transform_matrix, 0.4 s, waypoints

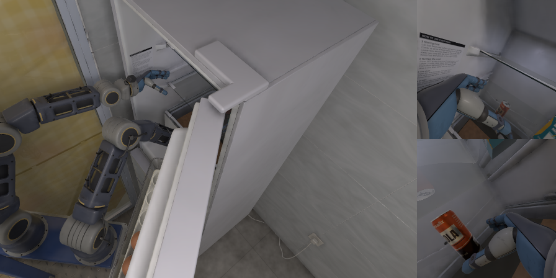R 775 -564 239, 96 -26 -11, -26 -97 0, 81, tips 13 -10 103, 18 89 104, 3 90 105, -11 90 102. L 705 -328 504, 10 -96 -27, -99 -10 0, 81, tips 13 10 103, 18 -89 104, 3 -89 105, -11 -90 102. Camera -19 -483 1230, 57 -3 -82, 9 -99 10
right matrix: 0.105 -0.261 0.960 0.775 -0.032 -0.965 -0.259 -0.564 0.994 -0.003 -0.110 0.239; gripper: 0.081; thumb: 0.013 -0.010 0.103; index: 0.018 0.089 0.104; middle: 0.003 0.090 0.105; ring: -0.011 0.090 0.102
left matrix: 0.028 -0.994 0.101 0.705 -0.273 -0.105 -0.956 -0.328 0.962 0.000 -0.274 0.504; gripper: 0.081; thumb: 0.013 0.010 0.103; index: 0.018 -0.089 0.104; middle: 0.003 -0.089 0.105; ring: -0.011 -0.090 0.102

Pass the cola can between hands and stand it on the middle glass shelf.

right matrix: 0.105 -0.260 0.960 0.773 -0.032 -0.966 -0.258 -0.564 0.994 -0.003 -0.110 0.240
left matrix: 0.028 -0.994 0.101 0.704 -0.273 -0.105 -0.956 -0.328 0.962 0.000 -0.274 0.505
